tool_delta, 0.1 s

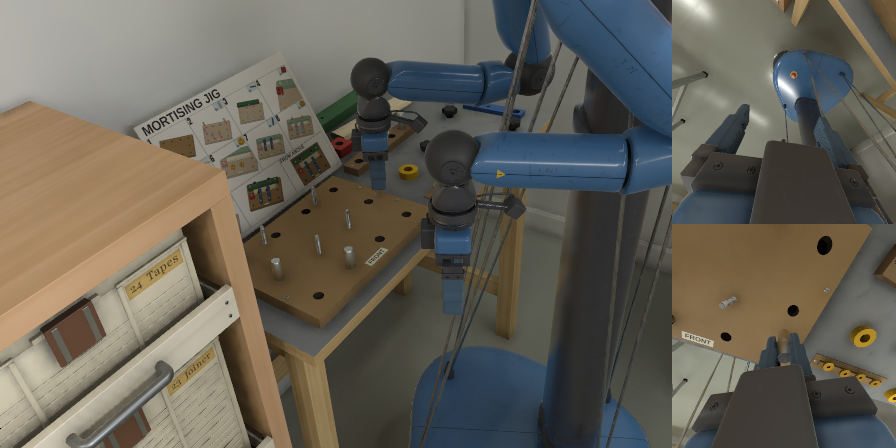R 12 705 1122, 0 100 1, 7 -1 100, 19. L 109 671 752, 0 100 0, 15 0 99, 94. Base. Camera 1596, -6 58 81, 99 11 0

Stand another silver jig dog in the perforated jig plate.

R501436505501499504491 L500500500 B500500500
